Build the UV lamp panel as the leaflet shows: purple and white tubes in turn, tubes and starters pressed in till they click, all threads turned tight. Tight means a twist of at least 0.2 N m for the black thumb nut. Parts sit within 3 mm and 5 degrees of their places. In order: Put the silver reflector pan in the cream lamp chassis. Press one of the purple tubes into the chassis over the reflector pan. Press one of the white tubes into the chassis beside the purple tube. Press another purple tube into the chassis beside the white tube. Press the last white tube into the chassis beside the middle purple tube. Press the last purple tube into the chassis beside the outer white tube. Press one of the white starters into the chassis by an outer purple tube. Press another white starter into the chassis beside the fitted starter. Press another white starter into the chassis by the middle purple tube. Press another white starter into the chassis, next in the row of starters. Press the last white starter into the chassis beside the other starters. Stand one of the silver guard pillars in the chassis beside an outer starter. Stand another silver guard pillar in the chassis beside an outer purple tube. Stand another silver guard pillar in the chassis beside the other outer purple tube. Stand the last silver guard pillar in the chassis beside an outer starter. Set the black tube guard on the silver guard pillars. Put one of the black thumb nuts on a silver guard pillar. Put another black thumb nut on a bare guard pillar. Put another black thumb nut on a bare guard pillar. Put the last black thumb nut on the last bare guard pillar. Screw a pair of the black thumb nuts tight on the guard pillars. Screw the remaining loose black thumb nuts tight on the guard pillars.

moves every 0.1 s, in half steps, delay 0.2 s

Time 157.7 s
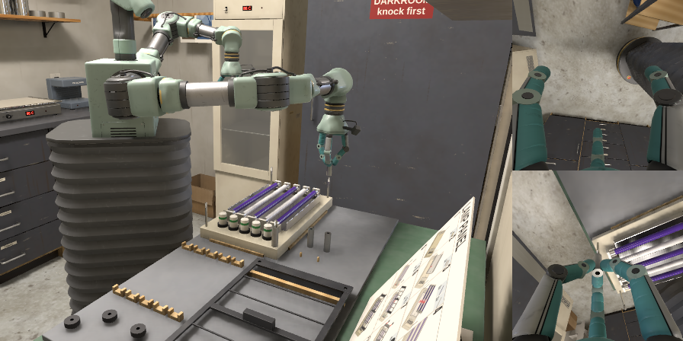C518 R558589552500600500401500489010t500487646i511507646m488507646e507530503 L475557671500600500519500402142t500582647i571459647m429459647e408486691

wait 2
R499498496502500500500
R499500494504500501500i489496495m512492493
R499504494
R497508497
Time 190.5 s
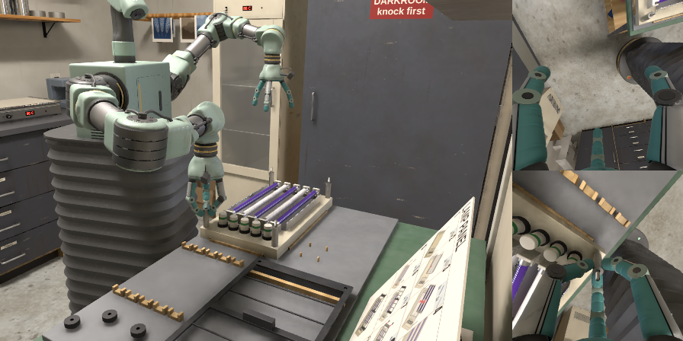C518 R468607496499600498408500540015t500484647i514508647m487507646e446546431 L514557628500600500476500403142t500582647i571459647m429459647e461487674

R503428485500498500500
R511422466500490503500
R518430442500480503500m497502500
R528452414498462504500t500499500
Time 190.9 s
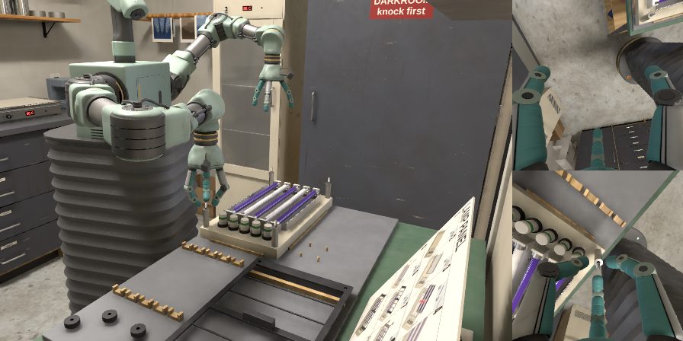C518 R469596493499600497408500539033t500475647i521512647m479512646e444538429 L514557629500600500476500403142t500582647i571459647m429459647e461487674

R537472389497448502500
R546488371495438504500
R550494363497434505500
R549496359495432507500
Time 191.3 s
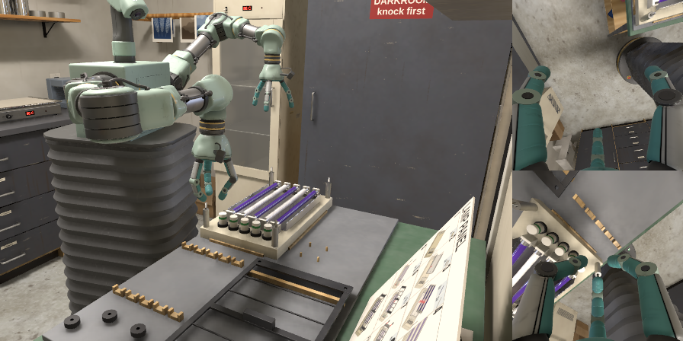C518 R475590476498600496401498512035t500474647i522513647m478513646e433531423 L514557628500600500476500403142t500582647i571459647m429459647e461487674

R549498359495430507500
R549498359495430507500
R550498360496430508500
R549498359496430508500
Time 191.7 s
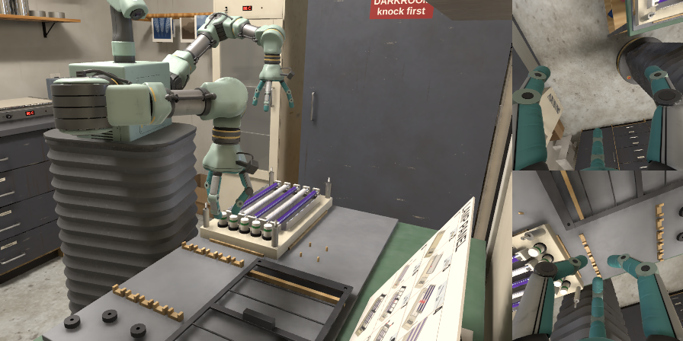C518 R484590450496600493405494471035t500474647i522513647m478513646e425527420 L514557628500600500476500403142t500582647i571459647m429459647e461487674

R550498360497430510500
R550498360499430508500
R549500366499432508500
R543516381498440507500
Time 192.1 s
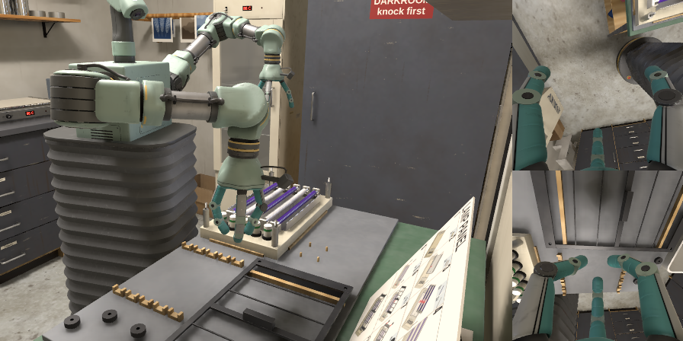C518 R493590425493599490425488435035t500474647i522513647m478513646e427525421 L514557628500600500476500403142t500582647i571459647m429459647e461487674

R535534403498450507500
R525562432498468504500
R517578453
R507586477
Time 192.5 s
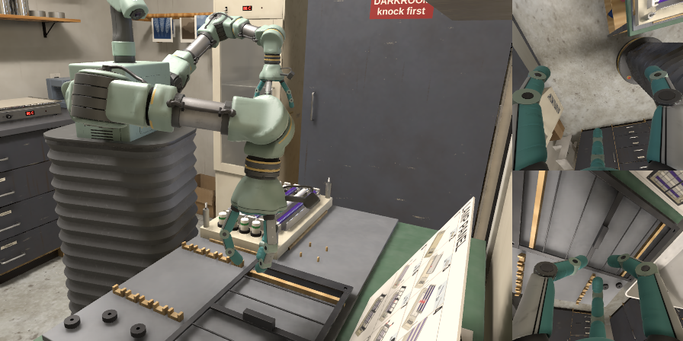C518 R500595406492599488450486415035t500474647i522513647m478513646e435527425 L514557628500600500476500403142t500582647i571459647m429459647e461487674

R504578492
R500560500
R497542502
R497522502
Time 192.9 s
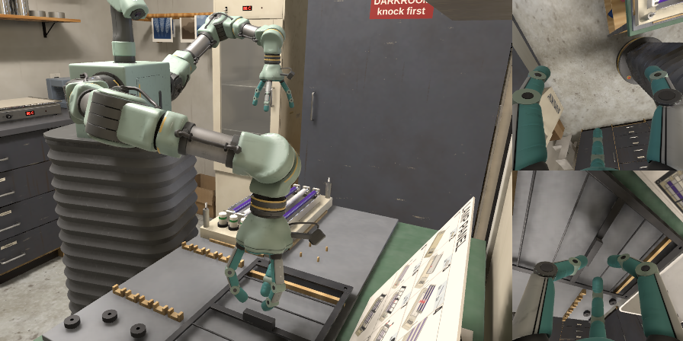C518 R501610403492599487451485414035t500474647i522513647m478513646e438535426 L514557628500600500476500403142t500582647i571459647m429459647e461487674

hold
hold
hold
hold
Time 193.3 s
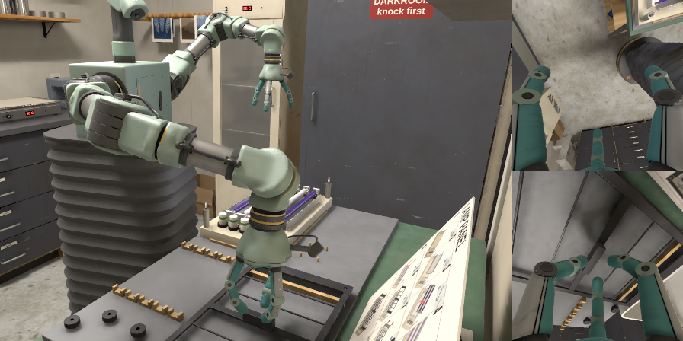C518 R501613403493599487451485414035t500474647i522513647m478513646e438537426 L514557628500600500476500403142t500582647i571459647m429459647e461487674

hold
hold
R498494504
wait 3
R497512500
R498524497
R498532497
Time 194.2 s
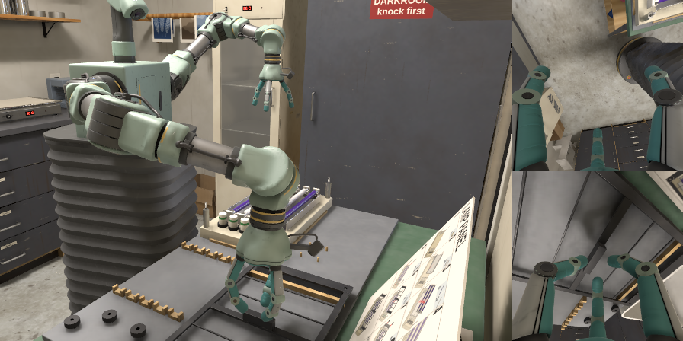C518 R501612403493599487451485414035t500474647i522513647m478513646e438537426 L514557628500600500476500403142t500582647i571459647m429459647e461487674

R499528498
R498516501
R497506502
hold
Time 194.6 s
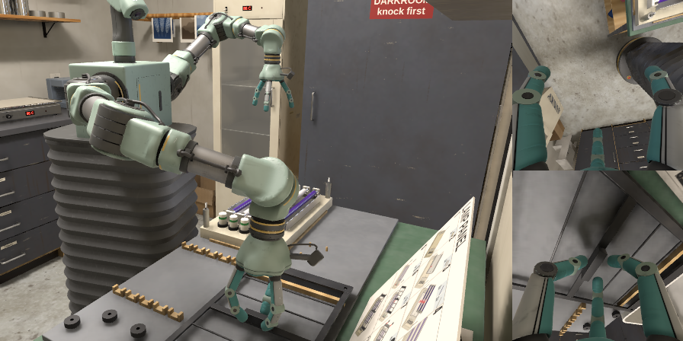C518 R501618402493599487451485414035t500474647i522513647m478513646e439540426 L514557628500600500476500403142t500582647i571459647m429459647e461487674

hold
hold
Rt500509500i496498500m504498500
Rt500519496
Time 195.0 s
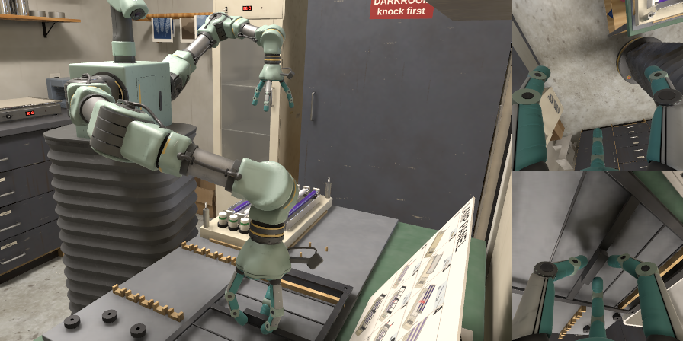C518 R501618402493599487451485414035t500474647i522513647m478513646e439540426 L514557628500600500476500403142t500582647i571459647m429459647e461487674

Rt500521494
Rt500523491m502499500
Rt500522490i498497500m502497500
Rt500522490i497493499m503493500
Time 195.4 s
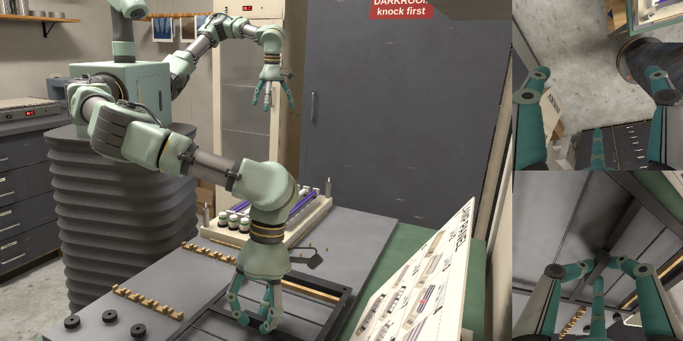C518 R501619403493599487451485414023t500488645i519514647m481514647e439540426 L514557628500600500476500403142t500582647i571459647m429459647e461487674

Rt500523487i496488497m503488498
Ri495482495m504482496
R498498501500498500500i493479493m506479494
Ri491478492m508478492
hold
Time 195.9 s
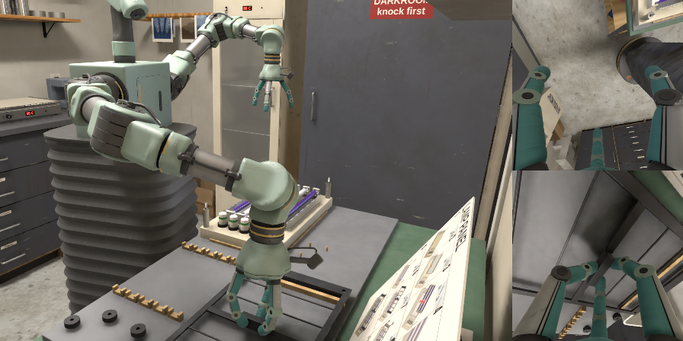C518 R501619402493599487451485414022t500492645i519516648m481516648e439540426 L514557628500600500476500403142t500582647i571459647m429459647e461487674

hold
hold
R498486504
R498470504
R498442504
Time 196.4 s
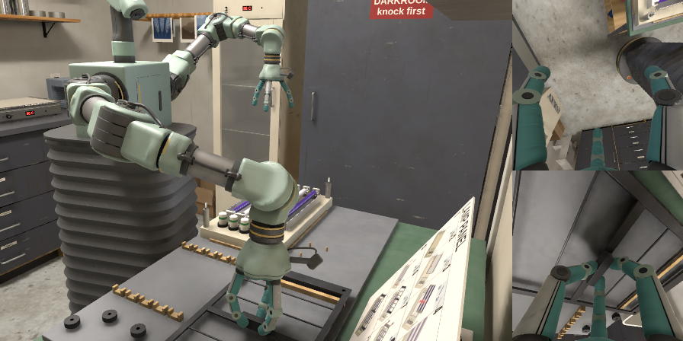C518 R501618402493599487452485413022t500491646i519515648m481515648e439540426 L514557628500600500476500403142t500582647i571459647m429459647e461487674

R497418510
R499394524
R501384540
R503390559
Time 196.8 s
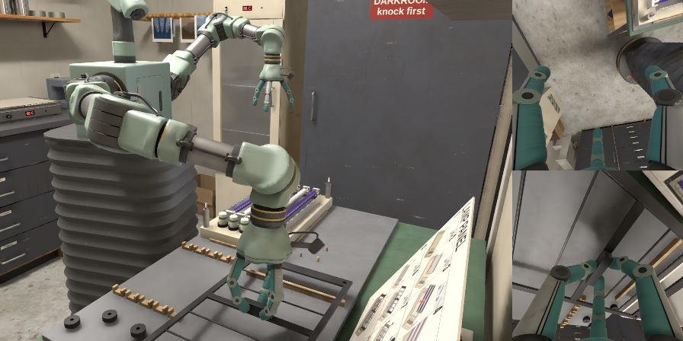C518 R502604405493599487452485413022t500490646i519514648m481514648e437534425 L514557628500600500476500403142t500582647i571459647m429459647e461487674

R506408575
R508432593
R508450606
R509468623
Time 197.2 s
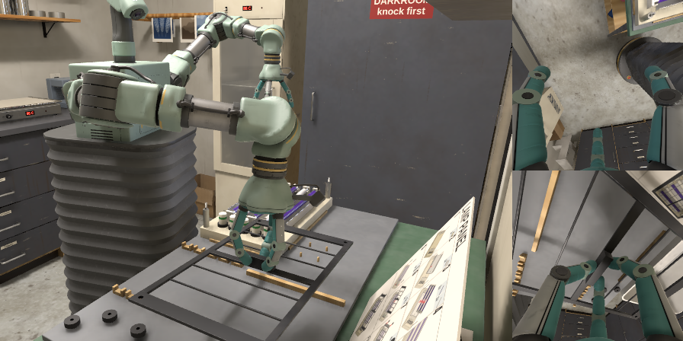C518 R503590416493599487452485413022t500491646i519514648m481514648e436524426 L514557628500600500476500403142t500582647i571459647m429459647e461487674

R512478637
R513488648
R513492651
R511496652
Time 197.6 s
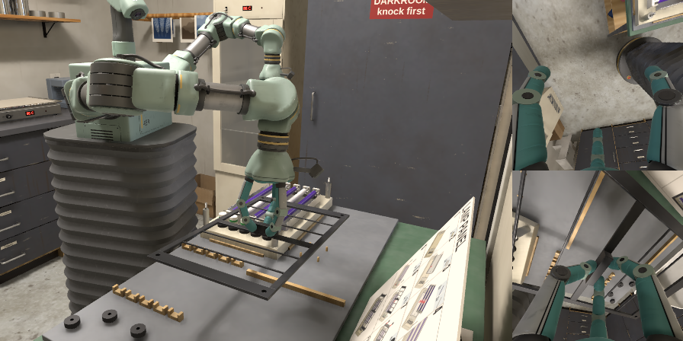C518 R505586439493599487452485413022t500490646i519514648m481514648e441521429 L514557628500600500476500403142t500582647i571459647m429459647e461487674

R510496651
R510496651
R512496649500502500500
R513494651
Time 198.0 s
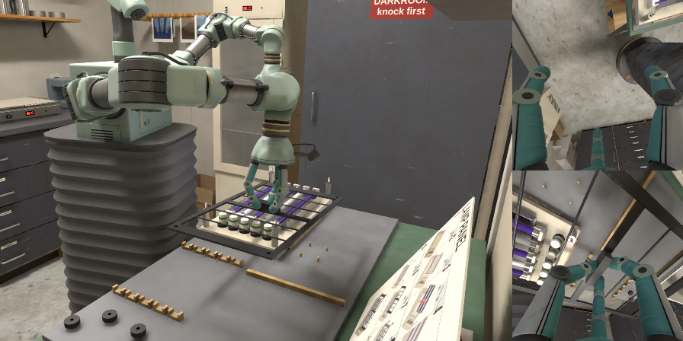C518 R507587466493599487452485414022t500490646i518514648m481514648e451520437 L514557628500600500476500403142t500582647i571459647m429459647e461487674

R513496651
R512496649
R510498648
R510500638
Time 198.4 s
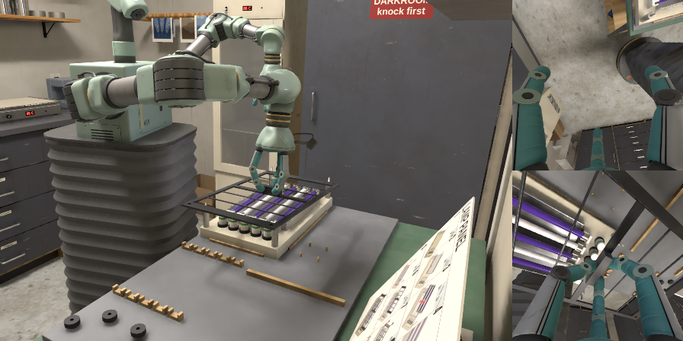C518 R510587492493599486452484414022t500490646i518514648m481514648e465520451 L514557629500600500476500403142t500582647i571459647m429459647e461487674

R509502626
R507508605
R506510585
R502516557
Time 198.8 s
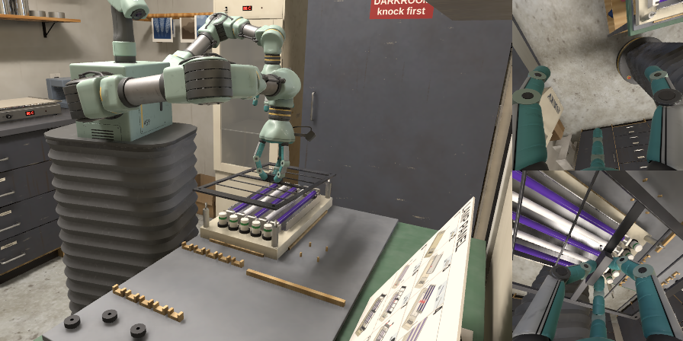C518 R512588516492599486451484414022t500490646i518514648m481514648e475521468 L514557629500600500476500403142t500582647i571459647m429459647e461487674

R500516536
R498510514
R498502504
hold
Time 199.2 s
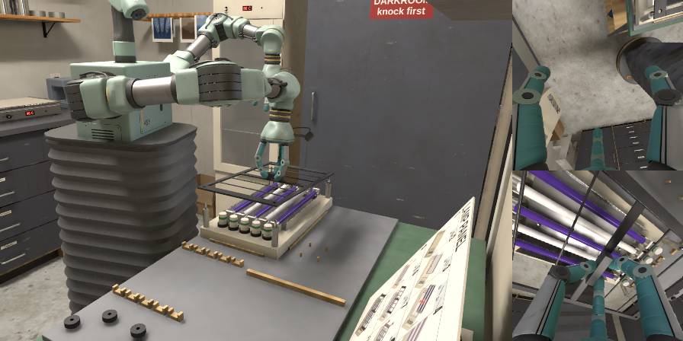C518 R513591524492599487451485414022t500490646i518514648m481514648e478524474 L514557629500600500476500403142t500582647i571459647m429459647e461487674

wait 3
R496496498
hold
hold
R498498491508498497500
R500504487515498493500
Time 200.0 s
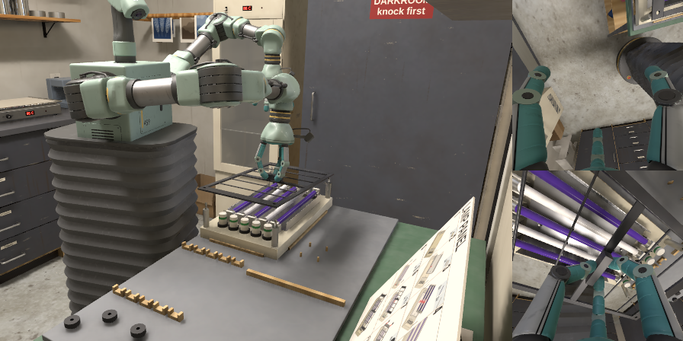C518 R513591524493599487452485414022t500490646i518514648m481514648e478524474 L514557629500600500476500403142t500582647i571459647m429459647e461487674

R500512487
R498518494
R497518500502500499500
R497516502
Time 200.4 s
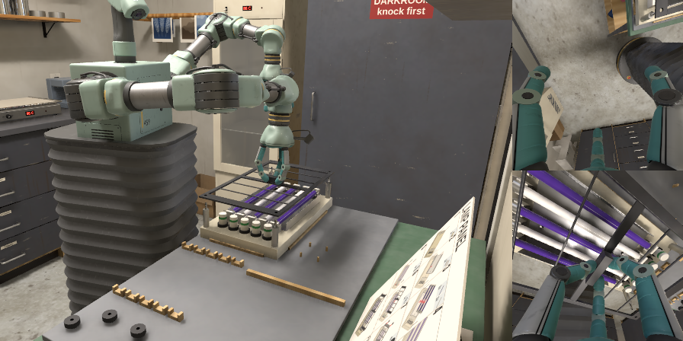C518 R514594523496600493452492413021t500490646i518514648m481514648e476527469 L514557628500600500476500403142t500582647i571459647m429459647e461487674

R497510500
R496506498
R498506497
R498506497
